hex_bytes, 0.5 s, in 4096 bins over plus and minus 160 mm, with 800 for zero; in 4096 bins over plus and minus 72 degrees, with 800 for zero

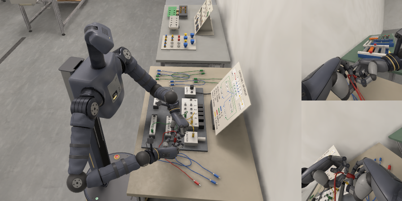R 89 1049 871, 37 22 90, 92 5 -39, 2, tips 19 34 106, 20 56 108, 7 45 62, -10 43 56, -22 42 51. L 89 1034 868, -20 85 -49, -65 26 71, 0, tips 18 -37 105, 19 -56 107, 6 -43 66, -10 -40 59, -21 -40 54. Base. Camera 1250, -3 66 75, 100 4 0

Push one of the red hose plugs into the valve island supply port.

800800800800800800F747F17908287ED887843800800800800800800800800800800800800800800800FFF8008008008008008008007ED7E98027F77F27F97F97E6800800800
